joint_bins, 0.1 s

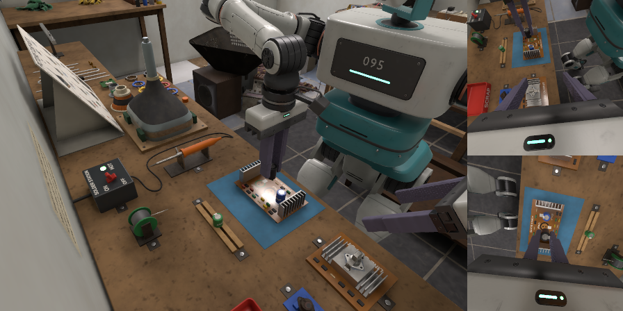R joints 114 20 -103 98 -68 83 -11, 427 -45 87, 0 0 -100, 100 -8 0, 23. L joints 112 70 -102 107 -46 75 -62, 400 199 135, -7 -64 -77, -99 11 0, 94. Torso joints 195. Base. Camera 822 253 517, -53 -57 -63, -73 68 0

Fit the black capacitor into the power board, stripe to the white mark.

128 128 128 128 128 128 129 0 128 128 128 128 128 128 128 187 128 128 128 128
